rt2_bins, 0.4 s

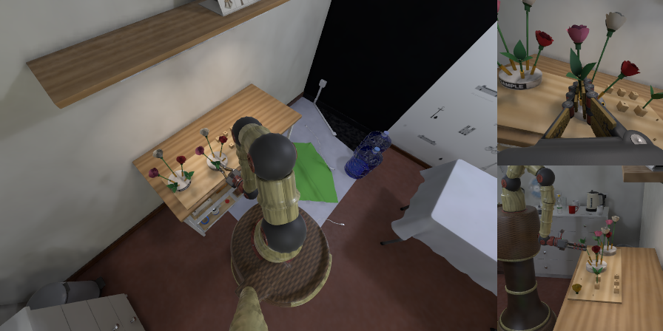R 554 -95 140, 98 6 -17, 11 -95 30, 3. Base. Camera 27 144 1093, 37 -34 -87, -68 -74 0

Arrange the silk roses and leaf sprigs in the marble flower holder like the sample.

0 131 126 121 128 128 128 255 128 128 128
